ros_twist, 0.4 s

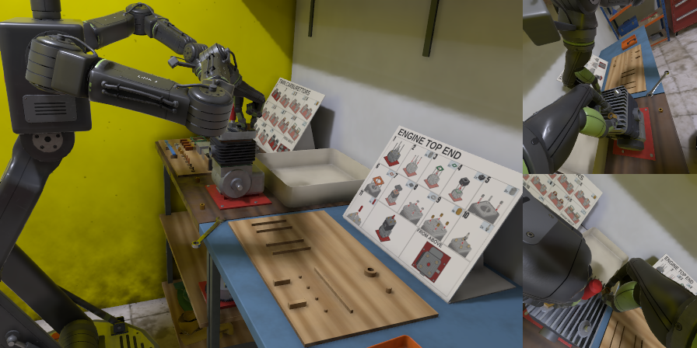R 524 -35 238, 6 6 -100, 99 15 7, 1, tips 14 35 124, 16 58 126, 6 45 63, -10 42 56, -22 41 51. L 452 39 237, 1 -17 -99, -41 90 -16, 0, tips 15 -37 124, 16 -60 126, 7 -45 62, -10 -42 56, -22 -42 51. Base. Camera 102 -1226 559, 34 87 -35, 94 -35 4

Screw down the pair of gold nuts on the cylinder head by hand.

right_twist: {linear: {x: -0.001, y: -0.001, z: -0.001}, angular: {x: 0.00, y: 0.00, z: -0.29}}
right_gripper: {position: 0.000}
right_thumb: {thumb_x: 0.000, thumb_y: 0.000, thumb_z: 0.000}
right_index: {index_x: 0.000, index_y: 0.000, index_z: 0.000}
right_middle: {middle_x: 0.000, middle_y: 0.000, middle_z: 0.000}
right_ring: {ring_x: 0.000, ring_y: 0.000, ring_z: 0.000}
right_little: {little_x: 0.000, little_y: 0.000, little_z: 0.000}
left_twist: {linear: {x: 0.000, y: 0.002, z: 0.000}, angular: {x: -0.02, y: 0.01, z: -0.31}}
left_gripper: {position: 0.000}
left_thumb: {thumb_x: 0.000, thumb_y: 0.000, thumb_z: 0.000}
left_index: {index_x: 0.000, index_y: 0.000, index_z: 0.000}
left_middle: {middle_x: 0.000, middle_y: 0.000, middle_z: 0.000}
left_ring: {ring_x: 0.000, ring_y: 0.000, ring_z: 0.000}
left_little: {little_x: 0.000, little_y: 0.000, little_z: 0.000}
cmd_vel: {linear: {x: 0.000, y: 0.000}, angular: {z: 0.000}}
